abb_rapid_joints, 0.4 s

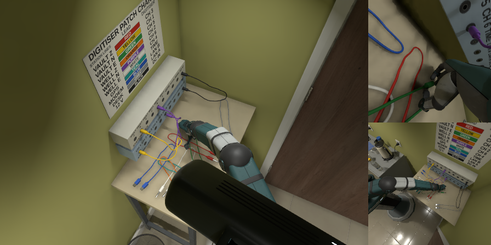R joints -49 70 65 5 -24, 539 551 847, 25 -9 -96, 37 93 1, 22, tips 17 21 106, 17 72 107, 7 43 74. Torso joints 713. Base. Camera -107 192 2004, 49 29 -82, 46 -89 -4
MoveAbsJ [-49.0,70.1,64.9,5.0,-24.3], vmax, fine, tool0;
g_MoveTo 21.7;
Set_thumb [16.8,21.2,106.5];
Set_index [16.7,72.5,107.3];
Set_middle [6.6,43.4,74.3];
Set_torso [712.7];
Set_base [0.0,0.0,0.0];

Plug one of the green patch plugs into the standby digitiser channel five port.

MoveAbsJ [-50.2,68.8,72.2,-9.3,-47.1], vmax, fine, tool0;
g_MoveTo 12.7;
Set_thumb [16.8,26.2,106.4];
Set_index [18.0,63.7,108.0];
Set_middle [6.6,43.4,74.4];
